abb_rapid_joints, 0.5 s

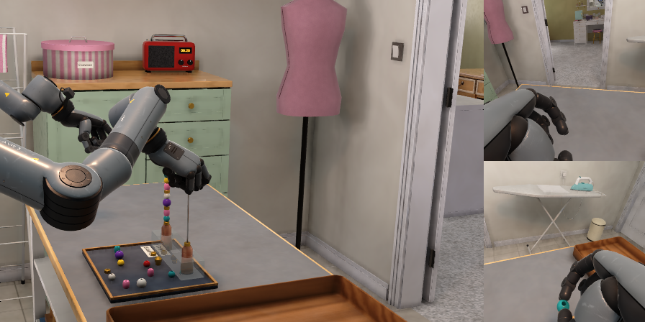R joints 51 45 -36 103 -147 91 -79, 626 -94 208, 27 35 -90, 70 -71 -6, 2, tips 17 32 108, 25 57 109, 6 44 66, -13 41 59. L joints 47 111 -70 138 33 -34 122, 530 294 213, 26 -42 -87, -86 -51 -1, 10, tips 17 -28 107, 26 -64 109, 6 -44 75, -13 -40 66. Torso joints 707. Base. Camera 78 -1494 640, 42 88 -23, 90 -43 4
T_ROB_R: MoveAbsJ [50.8,45.1,-35.9,102.6,-147.3,91.5,-79.2], vmax, fine, tool0;
T_ROB_R: g_MoveTo 1.8;
T_ROB_R: Set_thumb [16.7,32.0,107.6];
T_ROB_R: Set_index [24.8,56.5,108.9];
T_ROB_R: Set_middle [5.6,43.9,66.5];
T_ROB_R: Set_ring [-13.3,41.1,59.2];
T_ROB_L: MoveAbsJ [47.3,111.3,-70.2,137.9,33.0,-33.9,121.9], vmax, fine, tool0;
T_ROB_L: g_MoveTo 9.5;
T_ROB_L: Set_thumb [17.2,-28.0,107.4];
T_ROB_L: Set_index [25.5,-64.3,108.7];
T_ROB_L: Set_middle [5.6,-43.8,74.7];
T_ROB_L: Set_ring [-13.1,-40.4,66.4];
Set_torso [707.4];
Set_base [0.0,0.0,0.0];

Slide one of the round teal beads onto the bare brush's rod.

T_ROB_R: MoveAbsJ [50.1,45.0,-36.6,102.5,-147.9,90.5,-78.8], vmax, fine, tool0;
T_ROB_R: g_MoveTo 0.0;
T_ROB_R: Set_thumb [18.1,35.3,106.3];
T_ROB_R: Set_index [24.9,53.4,107.5];
T_ROB_R: Set_middle [5.6,43.9,66.8];
T_ROB_R: Set_ring [-13.2,41.2,59.6];
T_ROB_L: g_MoveTo 9.8;
T_ROB_L: Set_thumb [17.2,-27.8,107.5];
T_ROB_L: Set_index [25.0,-64.4,108.6];
T_ROB_L: Set_middle [5.6,-43.8,74.5];
T_ROB_L: Set_ring [-13.2,-40.2,66.0];
